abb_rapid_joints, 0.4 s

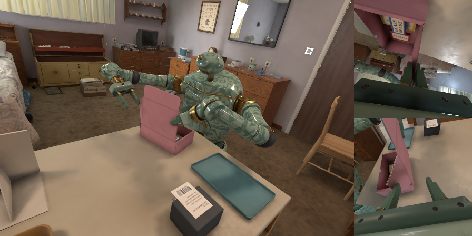R joints 115 50 -72 80 -77 96 -85, 635 -185 171, 0 80 -60, 100 0 0, 62. L joints 108 37 -61 89 -89 88 -63, 615 62 168, -1 -79 -61, 100 -1 0, 7. Torso joints 93. Base. Camera 1215 465 550, -75 -49 -45, -59 80 13
T_ROB_R: MoveAbsJ [114.8,49.5,-71.6,79.6,-76.6,95.5,-85.2], vmax, fine, tool0;
T_ROB_R: g_MoveTo 62.0;
T_ROB_L: MoveAbsJ [107.5,36.7,-60.9,89.3,-89.1,87.9,-63.1], vmax, fine, tool0;
T_ROB_L: g_MoveTo 7.3;
Set_torso [93.1];
Set_base [0.0,0.0,0.0];

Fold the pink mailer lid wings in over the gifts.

T_ROB_R: MoveAbsJ [114.6,48.6,-71.7,87.8,-75.3,87.9,-75.5], vmax, fine, tool0;
T_ROB_R: g_MoveTo 62.4;
T_ROB_L: MoveAbsJ [107.4,36.9,-60.8,89.7,-89.4,87.2,-61.8], vmax, fine, tool0;
T_ROB_L: g_MoveTo 0.0;
Set_base [0.1,0.1,0.0];
